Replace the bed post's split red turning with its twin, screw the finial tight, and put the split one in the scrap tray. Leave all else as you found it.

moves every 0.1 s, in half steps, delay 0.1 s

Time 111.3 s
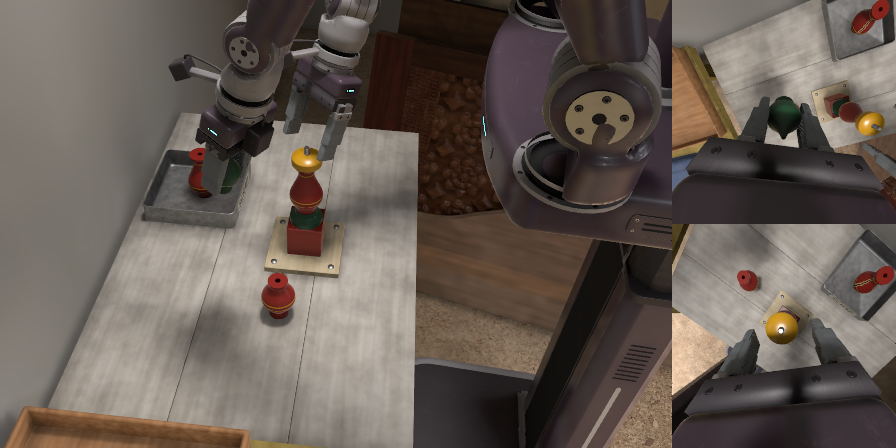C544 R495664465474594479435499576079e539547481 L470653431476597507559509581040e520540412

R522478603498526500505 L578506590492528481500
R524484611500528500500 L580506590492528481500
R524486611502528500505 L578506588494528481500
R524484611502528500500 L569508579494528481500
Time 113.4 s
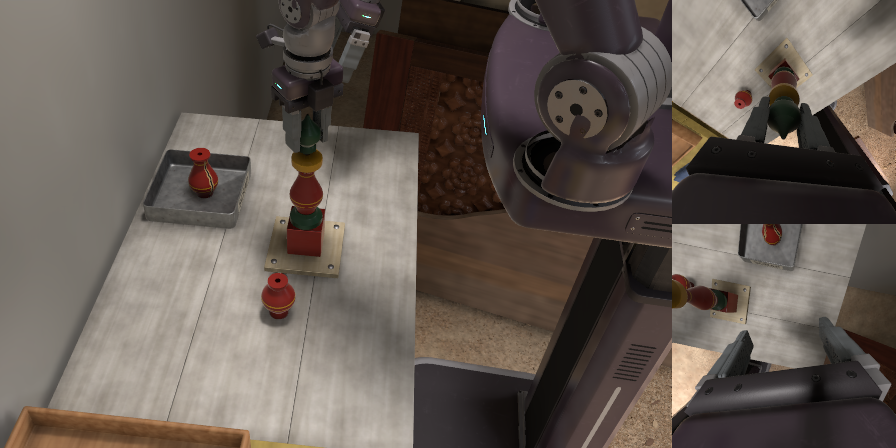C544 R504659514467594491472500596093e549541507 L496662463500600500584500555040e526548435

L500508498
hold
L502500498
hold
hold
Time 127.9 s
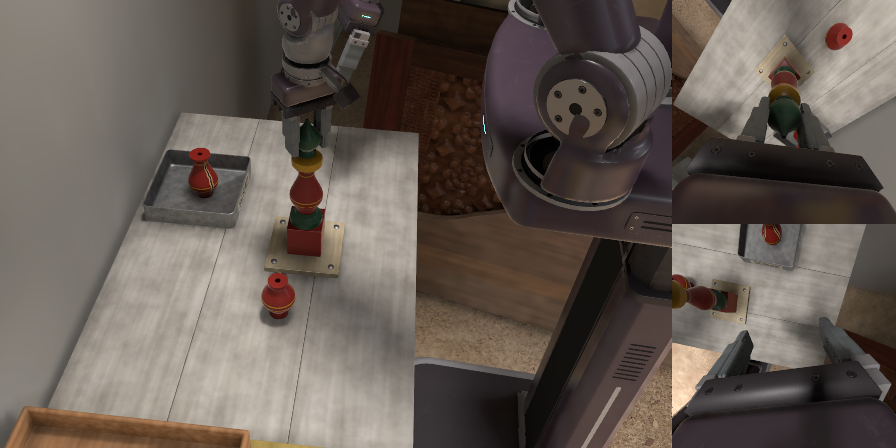C544 R504659515467594491472500596093e549541507 L496665463500600501408501460040e525550436

L505498494500614502500
L503498494500616502500
L503498494500616502500
L503498494500614504500
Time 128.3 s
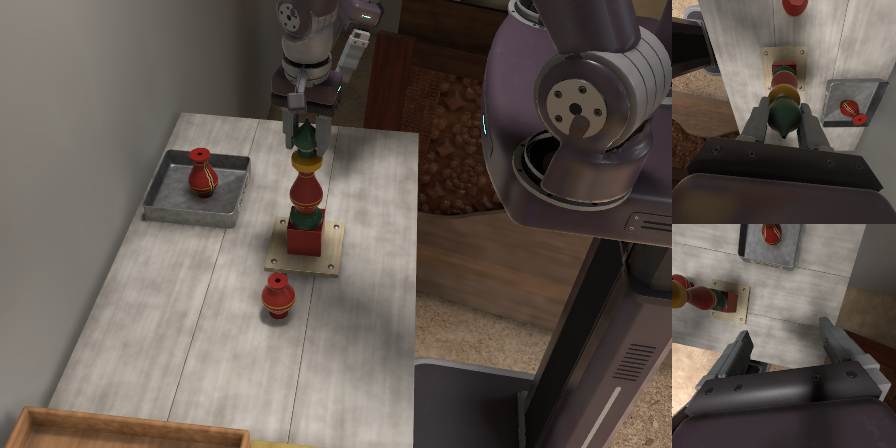C544 R504659515467594491472500596093e549541507 L496665463501600500409501541040e525550436

L503498494500614504500
L503498494500616502500
L503498494500616502500
L503498494500614502500
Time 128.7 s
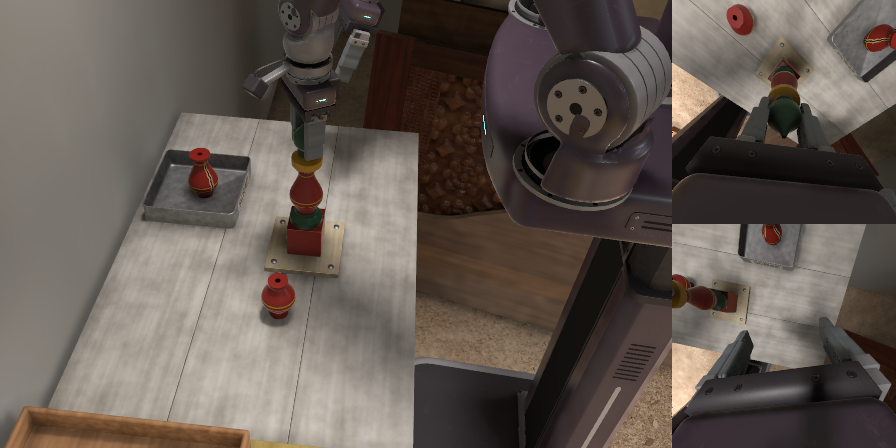C544 R504659514467594491472500596093e549541507 L496665463500600500469500595040e525550436

L502498496500614500500
L502498496500606500500
L502498496500570500500
hold
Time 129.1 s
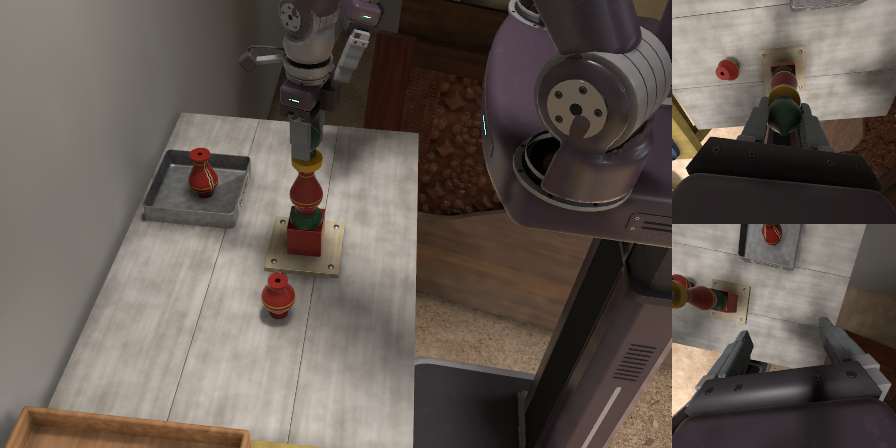C544 R504659514467594491472500596093e549541507 L496665462500600500544500590040e525550436

hold
hold
L502498496500454500510
L502498496502408500500
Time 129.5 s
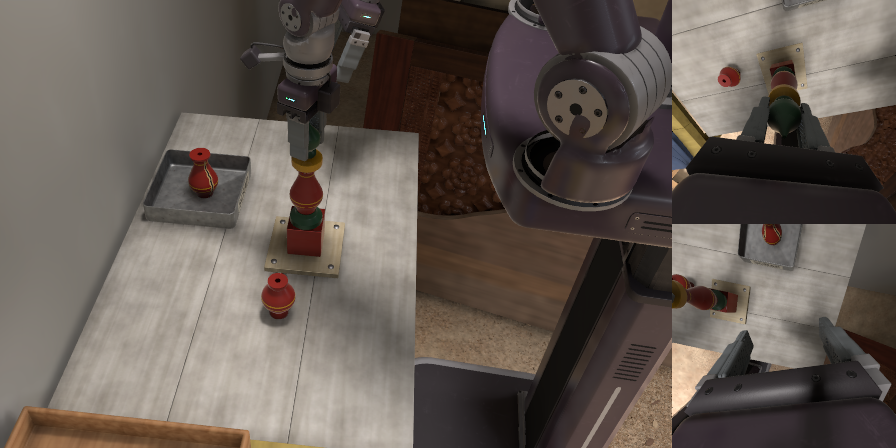C544 R504659514467594491472500596093e549541507 L496665462500600500546500589040e525550436

L500498496502386500500
L500498498500384500500
L500498500500386500500
L502498500500386500500
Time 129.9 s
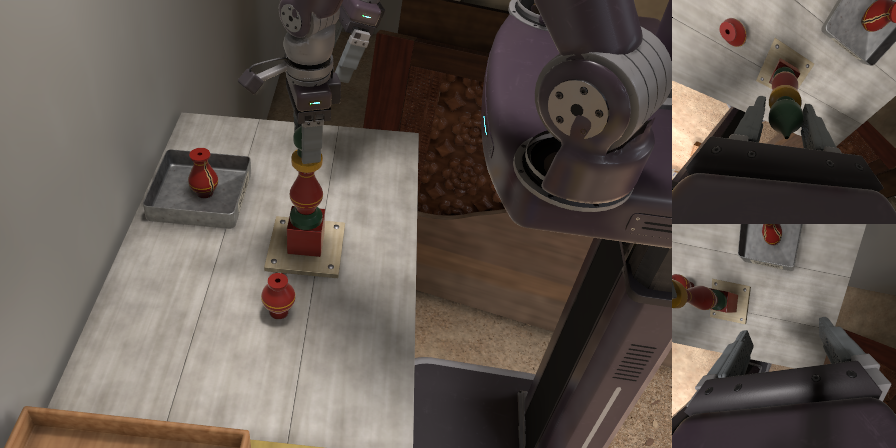C544 R504659514467594491472500596093e549541507 L496665462500600500468500595050e525550436

L502498498500386500500
L502498498502384498500
L502498498502386498500
L500498498500386500500
